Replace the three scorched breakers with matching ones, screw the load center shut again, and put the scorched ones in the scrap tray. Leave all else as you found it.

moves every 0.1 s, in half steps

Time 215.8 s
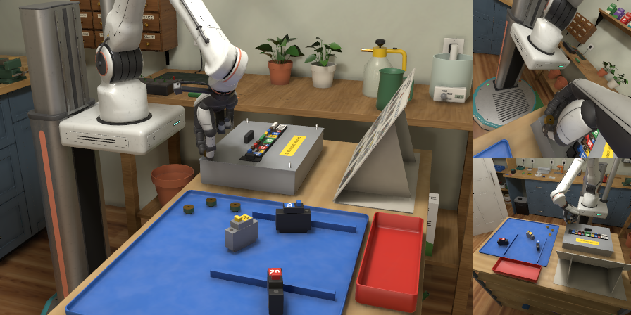C521 R479627590500600500474500597018t521546676i534585678m509586677r486557592l470556583e439504625

R498500501500436500500t501507498r500500496l501501496
R498498501500408500500t501508498r500500496l501501496
R498498501498398501500t501510497i499496499m500497499r500500496
R498498501498398501500t501511497i499495499m500496499r500501496l500501497
R498498501498398501500t501512497r500501496l500500497
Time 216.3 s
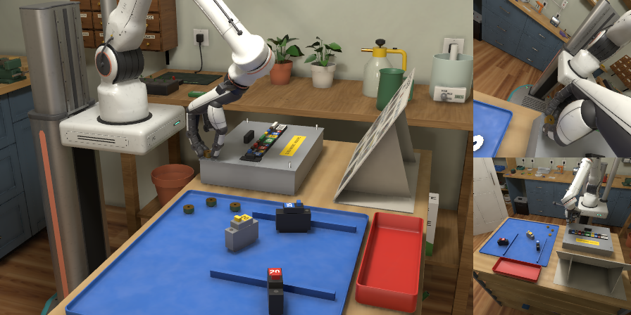C521 R480627590501600500413501549017t522546676i534584678m509586677r486557586l470557577e444503632

R497498500498398501500r500501496l500501497
R497498500497400503500r499501496l500501497
R497498500497400503500
R497500500498400501500r499502498l500501498
R497500500498400501500
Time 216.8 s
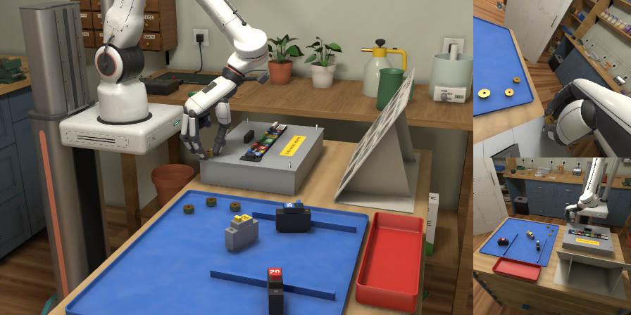C521 R480627590500600500410500456017t521546676i533583678m509585677r486559581l469559573e437497646

R496500498498400501500
R497500500500424500500t501506498i500498499m500498499
R497500500499462498500t500501500i500501500m500501500r500499500l500500501
R496500498499514498500t499499500i500501500
R496498498497564500500t499499500i500502500m500502500
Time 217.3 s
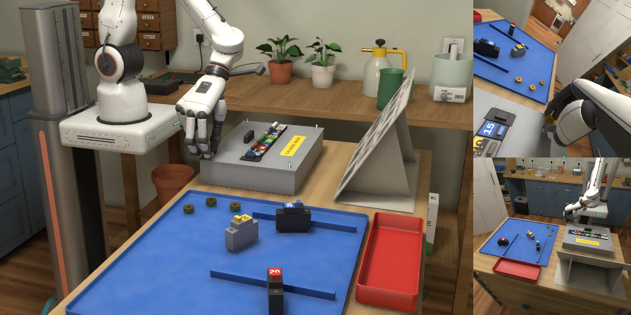C521 R479627590500600500442500418020t522544677i534584678m509586677r486559580l468559573e425493652

R499500498498594501500t499499500i500502500m500503500
R502500499500602500500t500499499i500503500m500504500
R502500499502602499500t501497499i500504500m500504500
R498500501502602499500i500503500
R498502501502602499500t501499500i500504500r500499503l501499502
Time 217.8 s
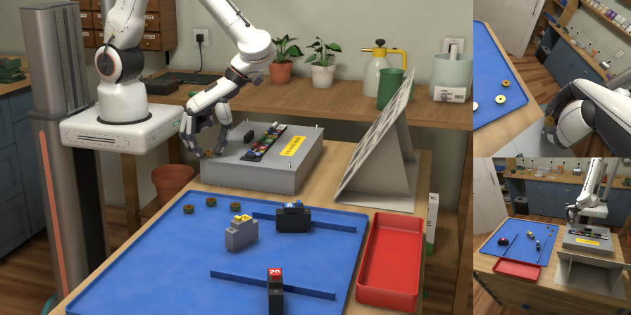C521 R479627590500600499400500495028t521540676i534589678m509590677r486559580l468559573e442500640

R499500498502602499500r500499506l502496504
R499500498502600499500t500501501m500501501r500499505l501498504
R498500501502602499500r500499508l501497505
R498498501502600499500l501498504
R498498501503600497500r500500506l501498504
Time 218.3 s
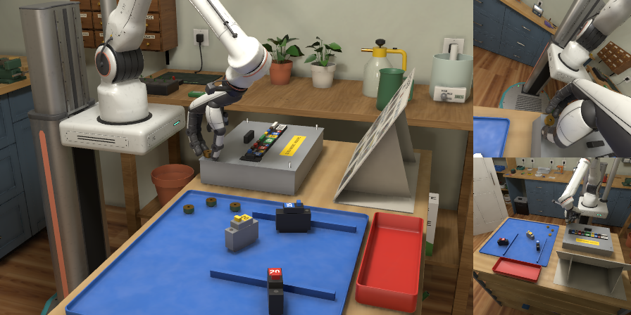C521 R479627590499600499437500578030t522541677i534592678m509592678r486557590l470555580e443504627

R500498500502582496500t500506500i500496500m500495500r500500504l500501505
R500496500500548497500
R498496501500520497500t500506500i500496500m500495500
Rt500501500i500496500m500495500
R498498501502502499500i500496500
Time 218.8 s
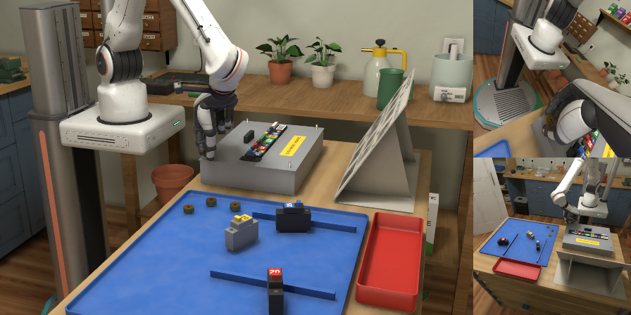C521 R479627590500600499474501596021t522545677i534587678m509587678r486557594l469556585e439504625

Rt500505498i499500500m500498499l501500499
Rt501511497i499499499m500497498r500501497l501500497
R500500500500476500500t501512497r500500496l501501496
R498498501500436500500i500498499m499496498r500500496
R498498501500408500500t500511497i500497499m499495498r500500496l501501496
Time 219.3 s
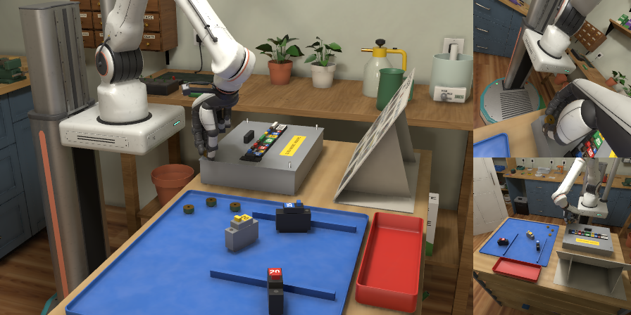C521 R479627590500600500461500592018t522546677i533586677m509586678r486557591l470556582e441504626

R498498501498400501500t500512497r500500496
R497498503498400501500t500513496i499496499m500494497r500501496l501501497
R497498503498398501500r500501496l500501497
R496498501498398501500r500501496l500501497
R497498500498398501500i500497499r500501496l500501497
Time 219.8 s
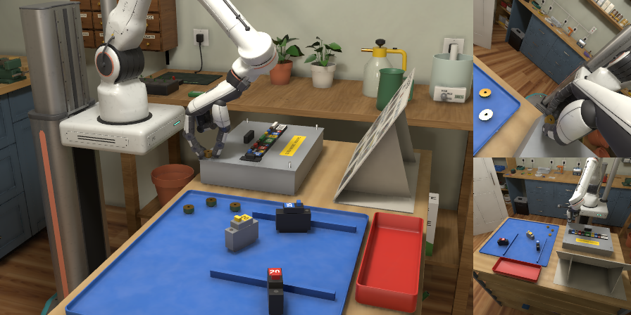C521 R480627590501600500401501513017t522546677i533584677m509585677r486558584l470558576e443501637

R497498500497398503500
R497498500497400503500m500495498r499501497l500501497
R496498498498400501500
R496498498498400501500r499502498
R496498501497422500500t500507498i500499500m500497499r500501500l501500500
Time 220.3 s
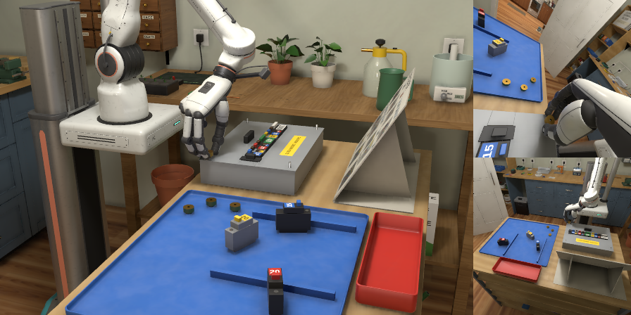C521 R480627590500600500433500426017t522546677i533584677m509585677r486559580l469560573e429494651

R496498501499462498500t500501500i500501500m500501500r501500501l500500501
R496498498499514498500t500499500i500501500m500501500
R497498497500564500500t499499500i500502500m500502500r500499501
R499500498500594500500t499499499i500502500m500503500
R500500500500600500500t500499499i500503500m500503500
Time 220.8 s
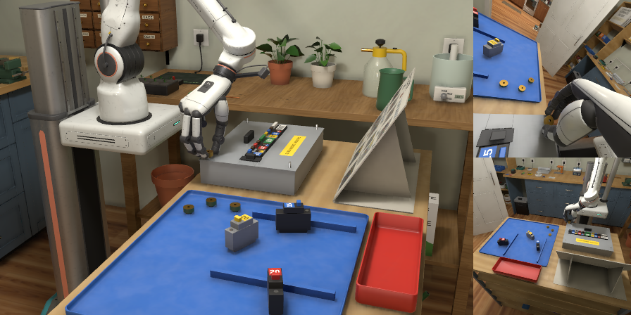C521 R479627590501600500418500443023t521543677i534586677m509587677r486558581l469560573e433495648

R499500498500600500500t500498500m500503500
R499500498500602500500t501498500
R500502500503602500500r500500501l501499501
R500500500502600499500i500502500m500501500r500500505l501498505
R497500500502600499500t499500500i500502501m500501500r500499505l500499505
